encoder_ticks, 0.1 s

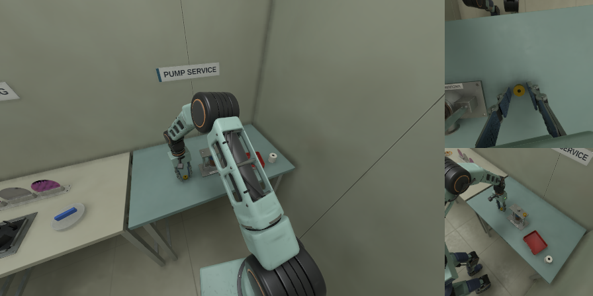R joints -13 51 16 85 -17 47 14, 552 228 25, 0 -1 -100, -36 93 -1, 43. Torso joints 397. Base. Camera 3 120 691, 74 -14 -66, -19 -98 0
1896,2630,2228,3011,1850,2582,2212,43,397,0,0,2048

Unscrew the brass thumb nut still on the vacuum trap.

1897,2620,2230,3012,1852,2590,2212,46,397,0,0,2048
